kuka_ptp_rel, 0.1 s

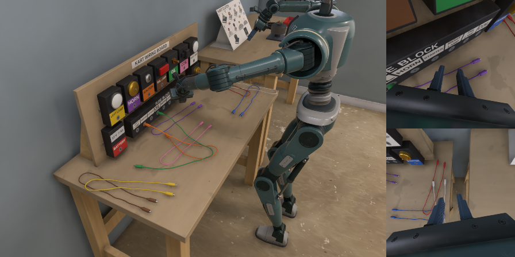R joints 29 89 -27 123 80 -63 21, 436 -366 278, 49 13 -86, 25 -97 0, 28. L joints 78 42 -109 76 107 -22 -27, 605 187 95, 45 -48 -75, -73 -69 0, 28. Torso joints 457. Base. Camera -91 1324 882, 38 -71 -59, -88 -47 -1

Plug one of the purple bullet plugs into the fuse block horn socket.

R: PTP_REL {A1 -0.01, A2 0.00, A3 -0.02, A4 -0.08, A5 0.04, A6 0.04, A7 -0.08}
L: PTP_REL {A1 -2.03, A2 -0.91, A3 3.28, A4 -1.68, A5 2.39, A6 -2.76, A7 -6.16}
